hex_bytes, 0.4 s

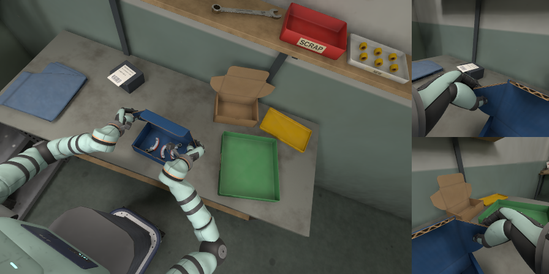R 62 757 317, -12 62 77, 99 0 16, 0, tips 10 34 104, 18 41 105, 2 46 106. L -169 757 424, 67 62 41, 52 0 -85, 0, tips 11 -35 103, 19 -43 104, 3 -47 107. Base. Camera 1757, 13 90 41, 99 -15 0

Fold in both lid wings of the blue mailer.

7B06907F06F3A7A8C2FFF8008008008008008008008008007B89617FE8E9A5676AFFF810808803800800800800800800800800800
